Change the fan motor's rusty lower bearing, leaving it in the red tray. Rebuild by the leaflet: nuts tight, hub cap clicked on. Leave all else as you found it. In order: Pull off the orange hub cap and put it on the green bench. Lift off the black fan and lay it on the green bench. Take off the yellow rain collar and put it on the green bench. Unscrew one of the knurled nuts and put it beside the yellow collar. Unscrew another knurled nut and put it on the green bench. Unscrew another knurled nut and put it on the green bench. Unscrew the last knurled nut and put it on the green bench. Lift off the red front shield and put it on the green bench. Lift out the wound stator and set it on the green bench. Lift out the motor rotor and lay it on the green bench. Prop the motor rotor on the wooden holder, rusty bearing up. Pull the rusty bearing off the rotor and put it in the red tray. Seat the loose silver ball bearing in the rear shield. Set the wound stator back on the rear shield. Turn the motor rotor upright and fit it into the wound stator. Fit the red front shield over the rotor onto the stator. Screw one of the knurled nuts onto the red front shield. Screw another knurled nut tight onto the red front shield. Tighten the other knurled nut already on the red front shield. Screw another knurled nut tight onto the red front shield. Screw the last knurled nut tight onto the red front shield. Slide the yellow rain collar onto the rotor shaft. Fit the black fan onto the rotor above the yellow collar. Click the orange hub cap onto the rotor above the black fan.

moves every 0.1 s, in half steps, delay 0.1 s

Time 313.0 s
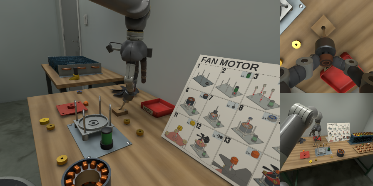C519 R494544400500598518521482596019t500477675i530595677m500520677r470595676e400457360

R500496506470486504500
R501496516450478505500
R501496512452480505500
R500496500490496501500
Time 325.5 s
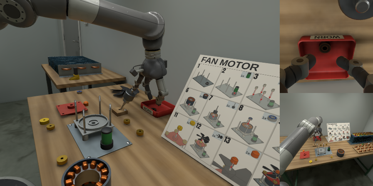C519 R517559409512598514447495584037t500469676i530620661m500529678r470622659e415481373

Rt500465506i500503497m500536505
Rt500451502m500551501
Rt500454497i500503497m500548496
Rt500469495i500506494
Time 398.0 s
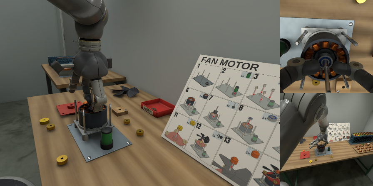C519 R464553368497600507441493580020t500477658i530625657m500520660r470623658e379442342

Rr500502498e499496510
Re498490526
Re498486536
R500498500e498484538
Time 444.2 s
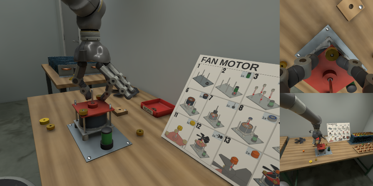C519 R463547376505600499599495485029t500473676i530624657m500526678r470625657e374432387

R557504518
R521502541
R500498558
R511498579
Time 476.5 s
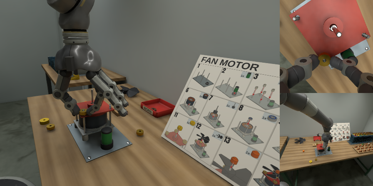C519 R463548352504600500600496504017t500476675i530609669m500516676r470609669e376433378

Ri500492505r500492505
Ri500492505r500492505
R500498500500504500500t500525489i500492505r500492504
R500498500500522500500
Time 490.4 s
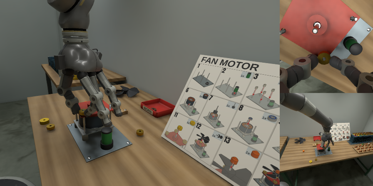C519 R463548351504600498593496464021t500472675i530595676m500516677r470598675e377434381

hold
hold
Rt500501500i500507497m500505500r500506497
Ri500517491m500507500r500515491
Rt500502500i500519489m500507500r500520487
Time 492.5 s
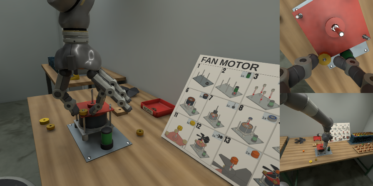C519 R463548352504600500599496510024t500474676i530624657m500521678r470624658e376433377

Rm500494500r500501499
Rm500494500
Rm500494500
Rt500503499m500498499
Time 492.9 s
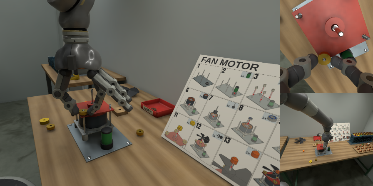C519 R463548352504600500599496510021t500473676i530624657m500516679r470625657e376433377

Rt500513496i500498502m500484493r500497503
Rt500523491i500495504m500469484r500493506
Rt500529487i500493506m500460476
Ri500492506r500492506
Rt500528488i500492506m500460476r500492506
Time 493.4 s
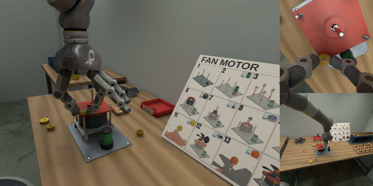C519 R463548352504600500599496510016t500476675i530618662m500515678r470618663e376433377

Ri500492506r500492506
R500498500500504498500i500492505r500492505
R500498500500516500500i500492505r500492505
R500498500500530500500i500492505r500492505
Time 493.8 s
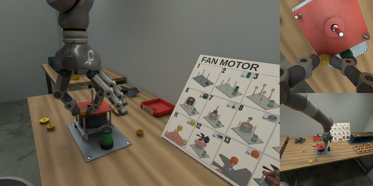C519 R463548352504600500600496504016t500476675i530609668m500515678r470608670e376433377

R500498500500538500500i500492504r500492505
R500498500500538500500i500493504r500493504
R502498502500538500500i500493504
R502498502500538500500
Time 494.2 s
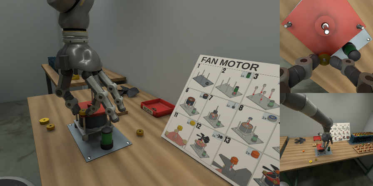C519 R463548352504600499596496472016t500476675i530599674m500515678r470599675e376433380

R502498502500538500500i500494503r500498501
R502498502500538500500
R504498506500540500500
R505498510500536498500t500528487m500463478r500499500
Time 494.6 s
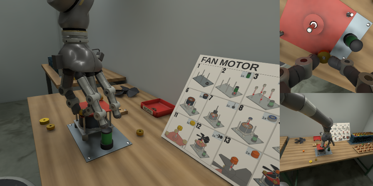C519 R462548350503600497584496446012t500475676i530595676m500511676r470598675e377434382

R507498514500522498500m500465480r500499500
hold
Rm500466480r500497501
hold
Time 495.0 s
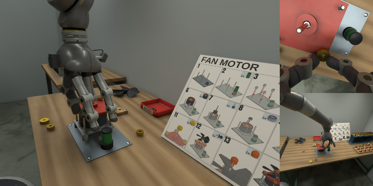C519 R462548350502600496581496441011t500476675i530595676m500510675r470595676e377434383

hold
R502500502500500500500
hold
R502502504
R505504508
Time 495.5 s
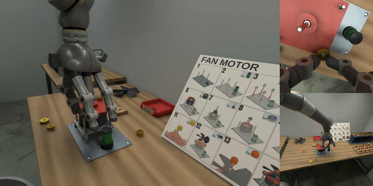C519 R461547349502600495581495442003t500480674i530594676m500506675r470594676e377434383

hold
hold
Rt500518493m500472482
Rt500512496i500507497m500482489r500507497
Rt500498501i500520489m500503499r500517491
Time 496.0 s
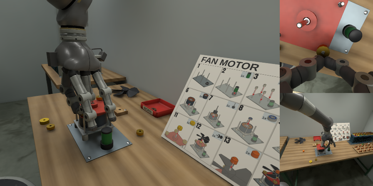C519 R461547349502600495581496441000t500485672i530595676m500504674r470595676e377434383

Rt500487504i500522487m500521504r500527483
Rt500484504i500523484m500525505r500522485
Rt500483505m500520505r500514489
Rt500483505m500509502r500507494
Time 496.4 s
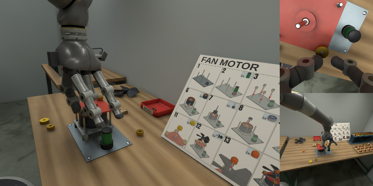C519 R462546349502600495581495441022t500480672i530622660m500525678r470621660e377434383

Rt500484505m500502500
R501510508t500488504
R500502498t500498501m500499500
Rt500504500m500499500
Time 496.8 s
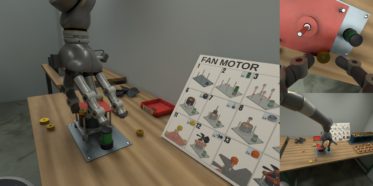C519 R462548350502600496581496441039t500465678i530624657m500527678r470625656e377434384

R504500506498490502500t500507499
R509498515492478505500t500506498
R507500516486472507500
R505500512486470507500t500505498
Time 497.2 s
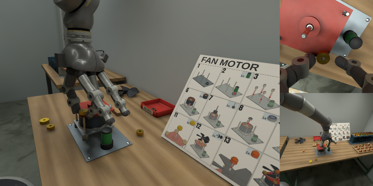C519 R463548352500600490588495453034t500469677i530624657m500526678r470625656e378435385

R503500508486470507500
R500500504484472505500t500504499
R500500504484472505500
R500500504484472505500
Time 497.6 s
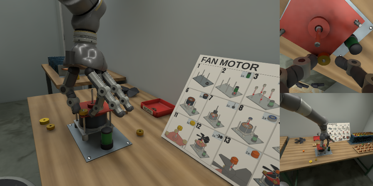C519 R463548353499598479597496475030t500472676i530624657m500526678r470625656e378436389

R500502502482472503500
R500502502482470501500
R498502504484470501500
R498500502484472501500
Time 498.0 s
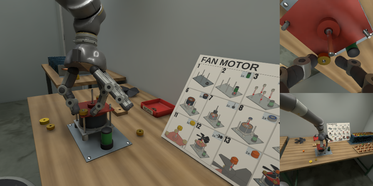C519 R463548353503594467600496498030t500472676i530624657m500526678r470625656e376435392

R500500500490482501500
hold
hold
Rt500501500m500496500
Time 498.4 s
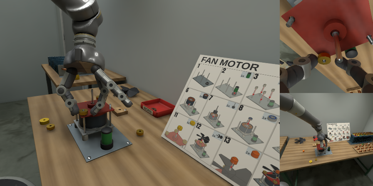C519 R463548353506593463600496506030t500472676i530624657m500526678r470625656e375434394

Rt500499500m500494499
hold
Rm500494500
hold
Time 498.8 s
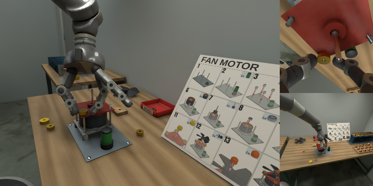C519 R463548353506593463600496506026t500471676i530624657m500520678r470625656e375434394

Rm500496500
Rm500495500
Rm500495500
Rm500499500
Rt500511497i500498502m500485493r500497503
Rt500522492i500493506m500470484r500493506
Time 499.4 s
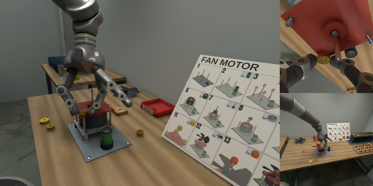C519 R463548353506593463600496506022t500471676i530624657m500516679r470625657e375434394

Rt500530487m500458474r500493506
Rt500529487i500492506m500458474r500492506
Rt500531486i500492506m500456472r500492506
R500498504t500532485i500492506m500455470r500492506
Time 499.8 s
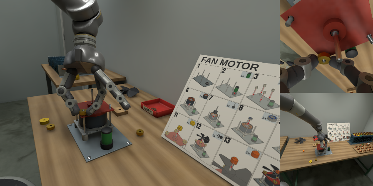C519 R463548353506593463600496506017t500474675i530616664m500514677r470617664e375434394

Ri500492505r500492505
Rt500531486i500492505r500492505
R500498504500502500500i500492505r500492505
R500498504498514500500i500492505r500492505
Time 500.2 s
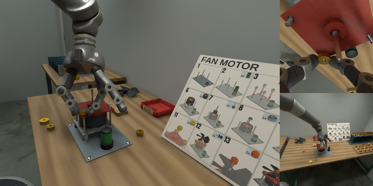C519 R463548353506593463600496505016t500474675i530606671m500514677r470606671e375435394

R502500502498528500500i500493504r500492504
R502500502500534500500
R502498502502536500500
R502498502500536500500i500498500m500455471r500496502
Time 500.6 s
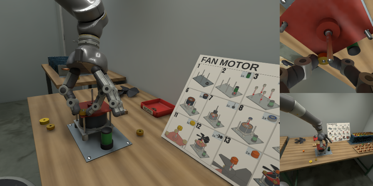C519 R463548353498593462599496485016t500474675i530599675m500514677r470598675e379438396

R502498500500536500500
R502498500500524500500i500498501
Ri500497501
hold
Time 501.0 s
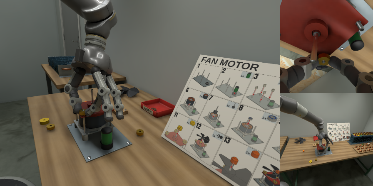C519 R463548353490593464594496465016t500474675i530597675m500513677r470595676e383442398

hold
Rt500518494i500501500m500473487
Rt500502499m500497499
Rt500499500m500501500
Rt500498500m500502500
Rt500497500m500503500
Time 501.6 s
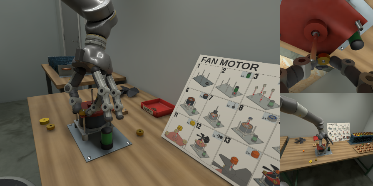C519 R463548353490593463594496465021t500472675i530596676m500516678r470595677e383441398

Rt500497500
hold
Ri500507496m500505500r500507496
Rt500501500i500517490m500507500r500517491
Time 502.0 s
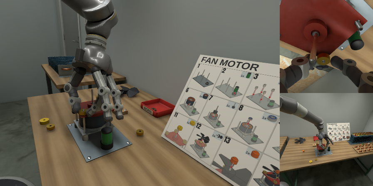C519 R463548353490593463594496465026t500469675i530597676m500518678r470596676e383441398

Rt500503500m500507500r500520488
Ri500516490r500516490
Ri500513490r500513490
R498494498510494497500i500511492r500510492
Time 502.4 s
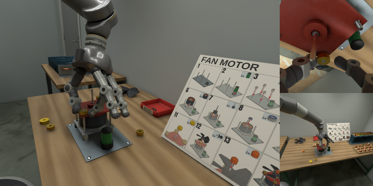C519 R463548353490593463594496465031t500471675i530617664m500525678r470617664e383442398

R496482496529482490500
R495472490545474487500
R495470490549472487500i500501499
R500478494539478489500r500501499
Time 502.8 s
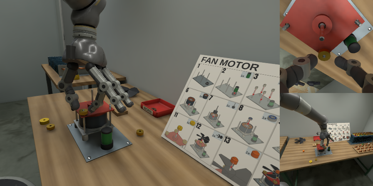C519 R463544352502599490598496481030t500472675i530623658m500525678r470623658e375433383

R502488500520488495500i500501499r500501499
Rm500501500r500501499
Rr500501499
R500500498
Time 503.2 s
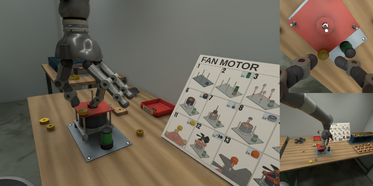C519 R463542353505600499599495486031t500472675i530624657m500526678r470624657e374432379

hold
hold
R498500498
hold
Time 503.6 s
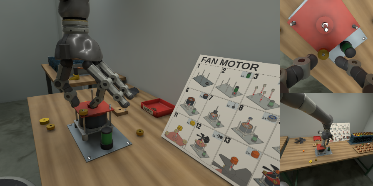C519 R463542352504600499599495486031t500472675i530624657m500526678r470624657e374432379

hold
hold
R498512506476488504500t500501500m500497500
R499524510452476505500t500507498i500496503m500489497r500496504
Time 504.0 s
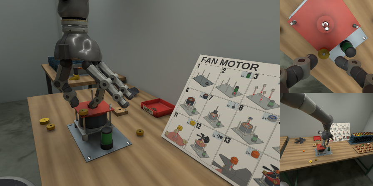C519 R463543352504600492599496489031t500472675i530624657m500526678r470624657e374432381

R501530516448476503500t500503500i500499500m500495499r500499501
R501528510456480501500t500499501i500501499m500502501r500501499
R500518502474486500500m500506502
Rm500499502r500503497
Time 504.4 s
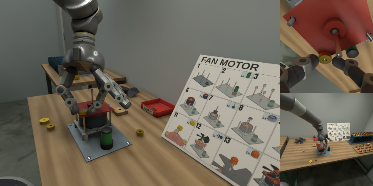C519 R463549353506593463600496506028t500472676i530624657m500524678r470622660e375434393

Rm500496500
Rm500495500
R500500504m500494500
Rm500495500
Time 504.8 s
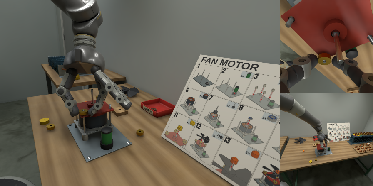C519 R463549353506593463600496506024t500472676i530625657m500519678r470621660e375434394

Rm500495500
R500498498t500508498i500499501m500490496r500503497
Rt500520493i500494505m500473487r500499500
Rt500531486i500493506m500458474r500496503
Rt500533484i500492506m500454470r500494505
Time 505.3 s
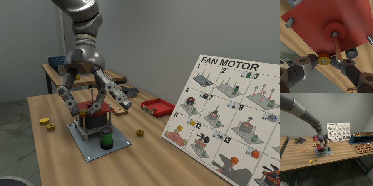C519 R463549353506593463600496506018t500474676i530622659m500516678r470618663e375435393

Rt500534483i500492506m500453468r500495504
R500498504t500534483i500492506m500452467r500496503
R501498510i500492505r500496502
Ri500492505r500497502
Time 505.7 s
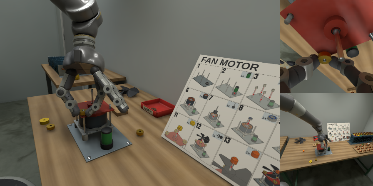C519 R463549352506593463600496506013t500477674i530612667m500514677r470611668e375435393

R501498510500502500500i500492505r500498501
R501498510500516500500i500492505r500495503
R503498510500530500500i500492505r500495503
R503498512502536500500i500492504r500495503
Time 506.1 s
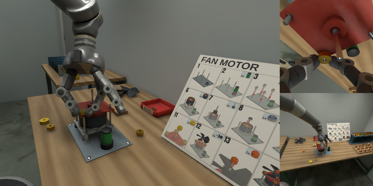C519 R463549352503592462600496498013t500477674i530603672m500513677r470606671e377436395

R503498512502536500500
R505498512500536500500r500497501
R505498514500534500500i500497501r500498501
R505498514502522500500r500497501
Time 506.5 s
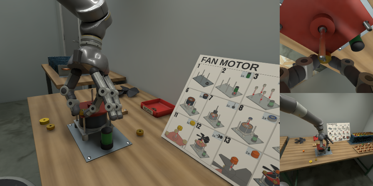C519 R463549352493592462596496471013t500477674i530596676m500513677r470602673e382441397

Rr500496502
hold
Rr500496501
hold
Rr500497501
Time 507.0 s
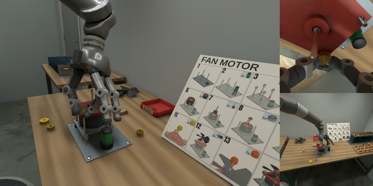C519 R462549352490593463594496465013t500477674i530594676m500513677r470596676e383441397

R500500502500500500500
hold
hold
Rt500531484m500458469
Rt500527486m500464474
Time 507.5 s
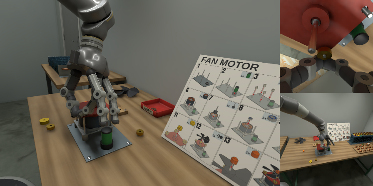C519 R461549349490592463594496465000t500485672i530594676m500501672r470595676e383441396

hold
Rt500523489i500504498m500470479r500504498
Rt500507496i500515492m500493494r500515492
Rt500489502i500520489m500519504r500522487
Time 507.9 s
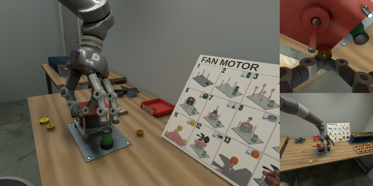C519 R461549349490592463594496465000t500484673i530602672m500503673r470603672e383441396

Rt500484503i500522486m500527505
Rt500483503i500518487m500529506r500516489
Rt500488502m500520503r500511491
Rt500495501m500505501
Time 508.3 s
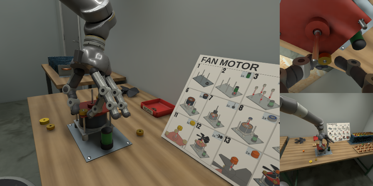C519 R463549353490593463594496466039t500468676i530622659m500531679r470622659e383441397

R500500496t500501500m500498499
Ri500501499m500495500r500505496
R500500498t500503500r500505496
Rm500498500
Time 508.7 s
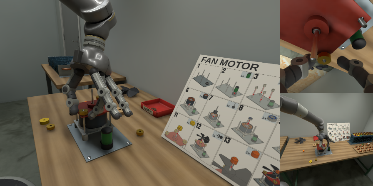C519 R463549352490593463594496466036t500469676i530624657m500529679r470623659e383441397

Rt500502500m500498500
R500500504
hold
R500492502512496495500
